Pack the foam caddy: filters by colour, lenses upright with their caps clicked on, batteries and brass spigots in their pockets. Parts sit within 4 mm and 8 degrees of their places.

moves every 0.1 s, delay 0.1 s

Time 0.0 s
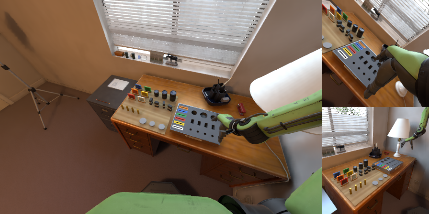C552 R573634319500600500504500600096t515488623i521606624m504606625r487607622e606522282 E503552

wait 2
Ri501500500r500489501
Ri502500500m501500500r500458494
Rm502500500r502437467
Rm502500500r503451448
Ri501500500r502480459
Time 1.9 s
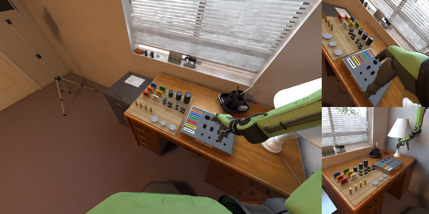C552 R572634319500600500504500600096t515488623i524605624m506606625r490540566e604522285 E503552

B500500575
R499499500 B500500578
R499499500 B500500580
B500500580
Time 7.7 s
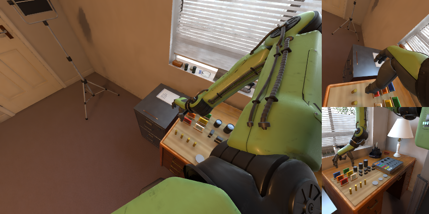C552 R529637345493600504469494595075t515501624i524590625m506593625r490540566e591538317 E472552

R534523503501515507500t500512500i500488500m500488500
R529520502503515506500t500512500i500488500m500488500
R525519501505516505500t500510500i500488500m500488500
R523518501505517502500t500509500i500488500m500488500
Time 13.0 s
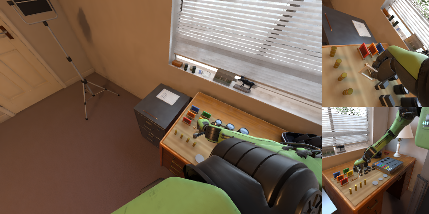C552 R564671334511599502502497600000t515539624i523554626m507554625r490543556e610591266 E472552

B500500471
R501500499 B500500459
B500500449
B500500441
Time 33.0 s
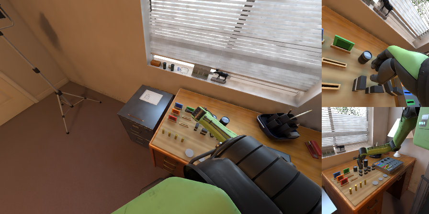C552 R573676356510599496571496570017t514531624i524563626m506563625r490540566e585616278 E472552

B500500565
B500500559
B500500551
B500500543
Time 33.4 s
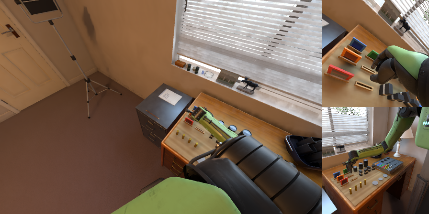C552 R573676356510599496571496570017t514531624i524563626m506563625r490540566e586616277 E472552

B500500533
R501500499 B500500523
B500500513
R501500499
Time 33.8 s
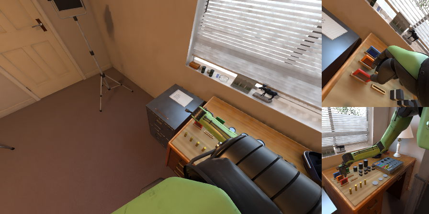C552 R574676356510599496571496570017t514531624i524563626m506563625r490540566e587616276 E472552

hold
hold
hold
R499512501499500502500 B500500500
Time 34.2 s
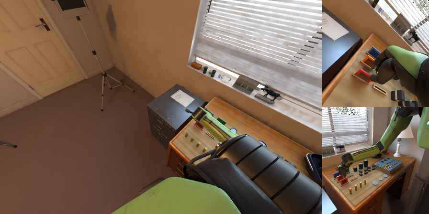C552 R574676356510599496571496570017t514531624i524563626m506563625r490540566e587616276 E472552

R499523502499500503500t501504500i500495500m500496500
R500523501499500503500i500494500
R500517500499500502500t500504500i500494499m500495500
R500509500t500504500i500493499m500495500
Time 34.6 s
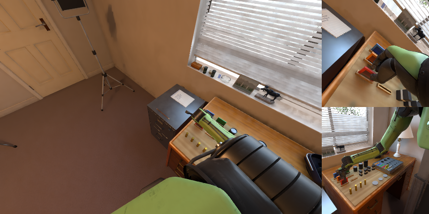C552 R573685356506600494571500570009t515534624i524558626m506559625r490540566e583619275 E472552

R500503500t500504500m500495500
Rt500504500i500496500m500495500
R500500500500500500500t500499500i499501500m500495500
Rt501507497i499497498m500498498r500500499
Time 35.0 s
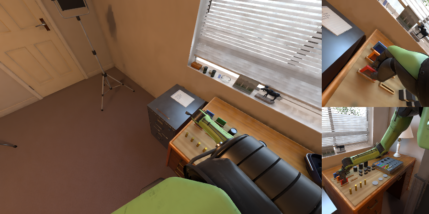C552 R573686357505600494571500570002t515536625i524553626m506554626r490540566e583619276 E472552

Rt502516494i498493497m500495496r500500497
Rt502523491i498490496m499493495
Rt502520492m499492496r500500497
R499499499r500500497
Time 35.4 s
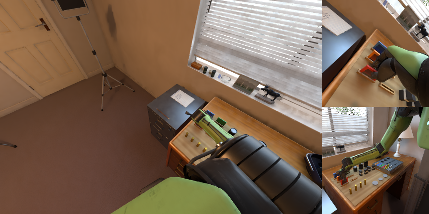C552 R573686356505600494571501570000t515539624i524553625m506554625r490540563e583619275 E472552

R499492499501500499500i497490496
R500484499501499498500r500500497
R501476496503495497500
R503472491504491496500r500501497
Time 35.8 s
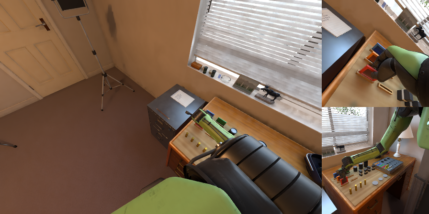C552 R574681356507600496570498571000t515539624i524553625m506554625r490540560e587616274 E472552

R504473488505487496500
R505477487504484496500
R504480486503483496500r500501499
R504482486502484496500
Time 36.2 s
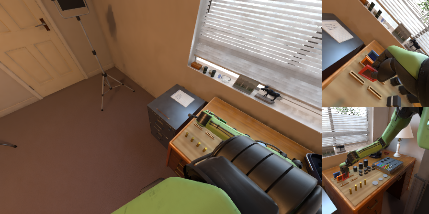C552 R576670351514599505553488584000t515539624i524553625m506554625r490541557e602602271 E472552

R504486486500484496500
R503490487498485496500r500501499
R501495492498491498500
hold
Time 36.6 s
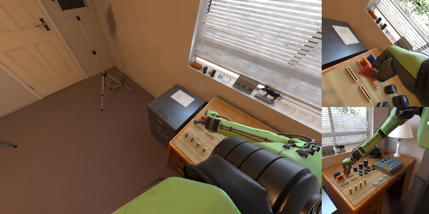C552 R578664346518598508533486594000t515539624i524553625m506554625r490542556e611586274 E472552

hold
hold
hold
B500500494
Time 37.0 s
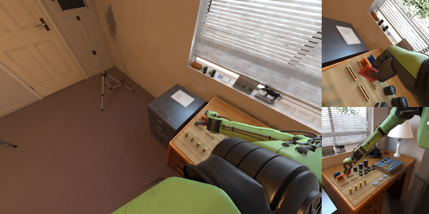C552 R578664346518598508532487594000t515539624i524553625m506554625r490543556e611586274 E472552

B500500484
B500500471
R501500499 B500500460
B500500450
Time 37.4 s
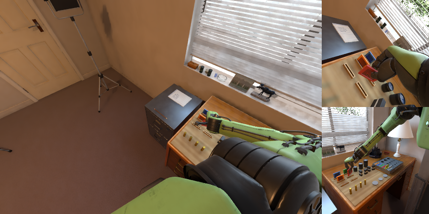C552 R578664346518598508532487594000t515539624i524553625m506554625r490543556e612586272 E472552

R501500499 B500500441
R501499499 B500500434
B500500428
B500500424
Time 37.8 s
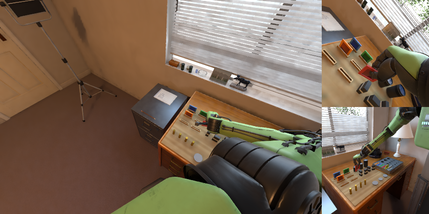C552 R578664345518598508532487594000t515539624i524553625m506554625r490543556e613585271 E472552

B500500421
B500500421
R500500500 B500500423
B500500426
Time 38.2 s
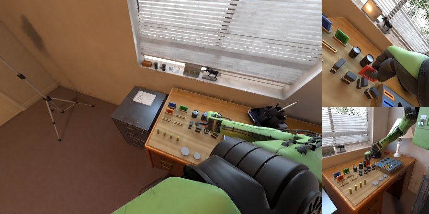C552 R578664345518598508532487594000t515539624i524553625m506554625r490543556e613585271 E472552

Rt503518493i497489495 B500500430
B500500438
B500500447
R499499500 B500500456
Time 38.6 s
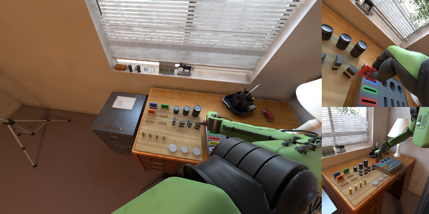C552 R578665346517598508532487594000t515539624i522553625m506554625r490543556e612585272 E472552

B500500466
B500500477
R499500501 B500500489
R498500501
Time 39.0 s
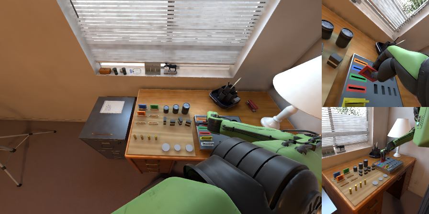C552 R578664346518598508532487594000t515539624i522553625m506554625r490543556e611585274 E472552

hold
hold
hold
hold
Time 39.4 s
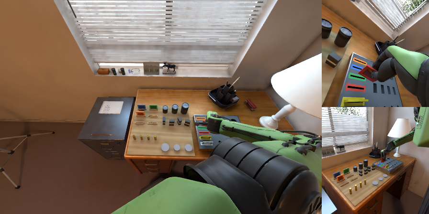C552 R578664346518598508532487594000t515539624i522553625m506554625r490543556e611586274 E472552

R500504497498494500500
R500509493496488501500
R501514492495486502500
R501517492495486504500
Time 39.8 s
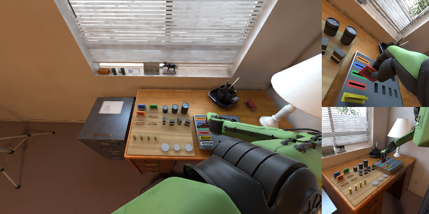C552 R578668343515599506519491598000t515539624i522553625m506554625r490543556e613582275 E472552

R501518492496487506500
R501517493496489506500
R501512495498493504500t502518493
R501507498
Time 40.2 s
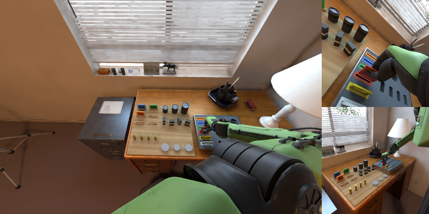C552 R578675341507600502504497600000t515539624i522553625m506554625r490543556e613580274 E472552

R500503499500499501500
hold
hold
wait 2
R499500501
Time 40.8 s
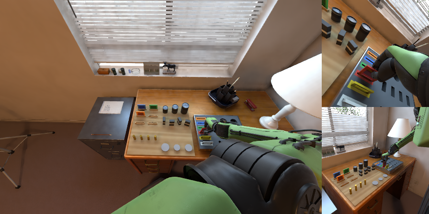C552 R578676340507600502503497600000t514539624i522553625m506554625r490543556e613581273 E472552

R499502501501501501500
R499504500
R500505499
R500505500
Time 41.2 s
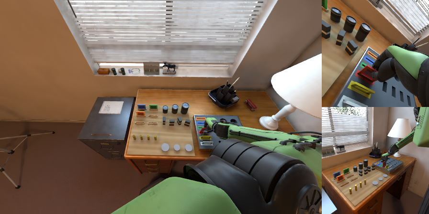C552 R578677341506600503504497600000t514539624i522553625m506554625r490543556e613583272 E472552

R500505500
R500505500
R499505500
R499506500
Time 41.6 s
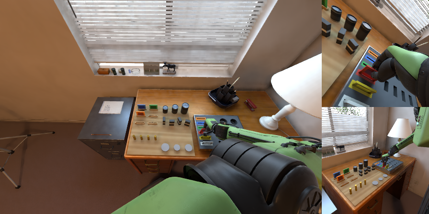C552 R578679340506600503504496600000t514539624i522553625m506554625r490543556e612587268 E472552

R500505500500500500500
R500505499
R499505500
R499505500
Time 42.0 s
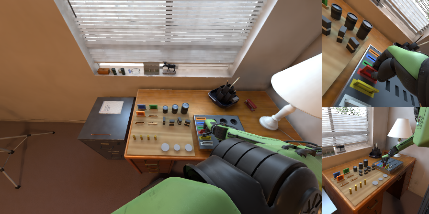C552 R578681340506600504504496600000t514539624i522553625m506554625r490543556e611590267 E472552

R500505500500500500500
R500505500
R500506500
R500505500
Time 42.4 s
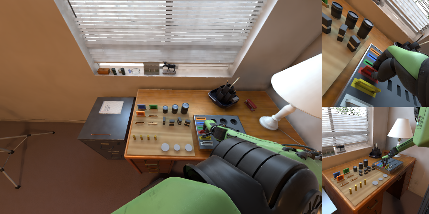C552 R578684340506600504504496600000t514539624i522553625m506554625r490543556e609594264 E472552

R500504500
hold
hold
hold
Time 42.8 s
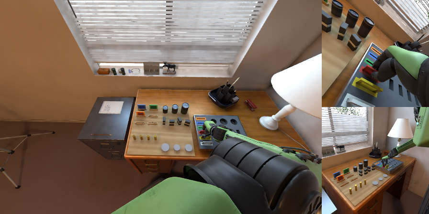C552 R578686340506600504504496600000t514539624i522553625m506554625r490543556e608595264 E472552

Rt501513496i499492497m499493497
R500499500t500504499i500497499m500498499
R500498500t500499500i500501500m500501500
R500497500t500498500i500502500m500502500
R500491500t500497500i500503500m500503500
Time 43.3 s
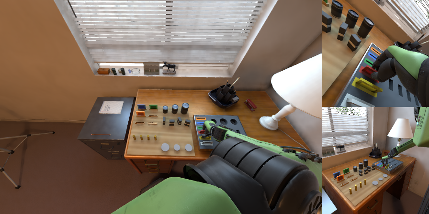C552 R578685340506600504504496600003t514536624i523554625m506555625r490543556e609594264 E472552

R498484501i499504500m500504500
R489477507501499500500i500504500m500504500r500499502
R479474513503498500500t501498500i500505500m500504500r500499505
R468478519506498503500t501497500i501504500m500504500r500498506
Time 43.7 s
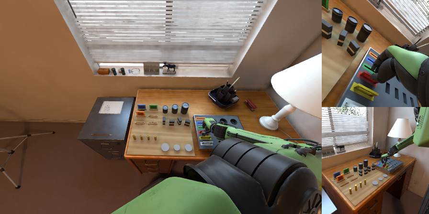C552 R573676343505600506502494600011t514534624i522559625m506560625r490542558e611587270 E472552

R461485524508498506500i501503500r500498506
R459490525508500507500r500499505
R458493527508501507500
R456496528507501507500r500500502
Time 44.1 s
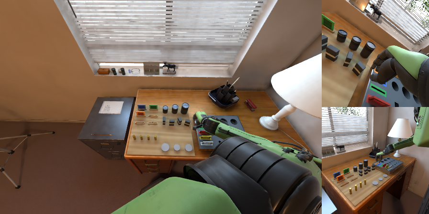C552 R556671354496598517503483598016t515531624i523562625m506563625r490540565e602603268 E472552

R456497529505502506500r500500501
R457497528503503505500
R457498528502502505500
R458499529500502504500
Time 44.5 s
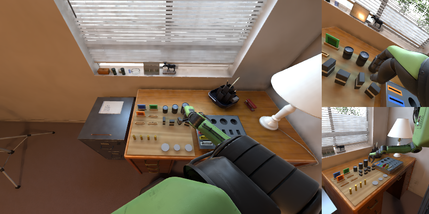C552 R537670366489597523508478597016t515531624i523562625m506563625r490540566e582621270 E472552

R458500529498502503500
R457501528497501503500
R457501528496500503500
R457501529495499502500
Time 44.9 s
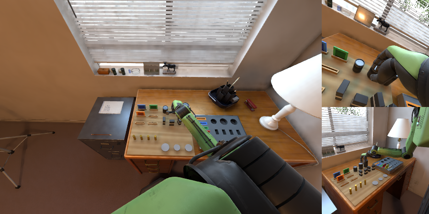C552 R520671377485597519510482598016t515531624i523562625m506563625r490540566e565628277 E472552

R457502528494499502500
R457504528494498502500
R457505528494498502500
R458506528494497502500
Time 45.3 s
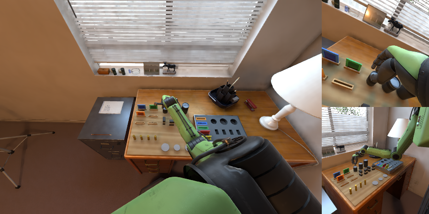C552 R499672390482598509508493599016t515531624i523562625m506563625r490540566e538626294 E472552

R461508526495497502500
R470510519497498502500
R481510511499499502500
R492507505
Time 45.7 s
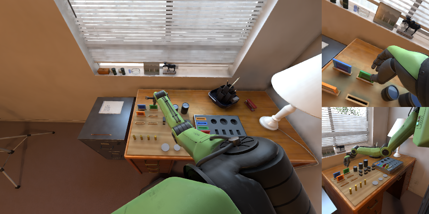C552 R485677398478598502504499600016t515531624i523562625m506563625r490540566e524618305 E472552

R499502501500500500500
hold
hold
hold
R500500500
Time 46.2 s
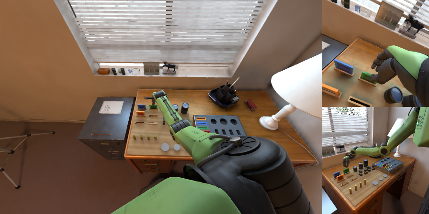C552 R485677399478598502504499600016t515531624i523562625m506563625r490540566e524618306 E472552

R500506500
R500517499501499500500
R499522499t500504500i500496500m500496500
R499519500
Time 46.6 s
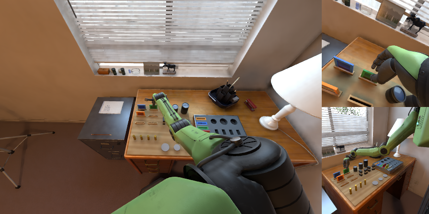C552 R485682398478598502503498600016t515531624i523562625m506563625r490540566e523617307 E472552

R499512500500500500500t500504500i500496500m500496500
R500505499500500500500t500504500i500496500m500496500
Rt500504500i500496500m500496500
R501500500t500504500i500496500m500496500
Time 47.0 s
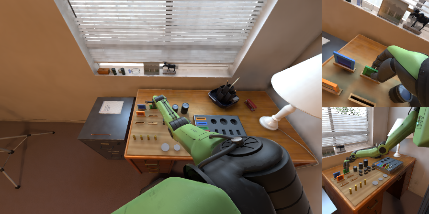C552 R484686398478597502503498600005t515537624i524557625m506557625r490540566e521616308 E472552

Rt500502500i500495500m500495500
Rt500503499i500499499m500499499
Rt501512496i499496498m500496498r500500498
Rt502520492i498493497m500493496r500500497
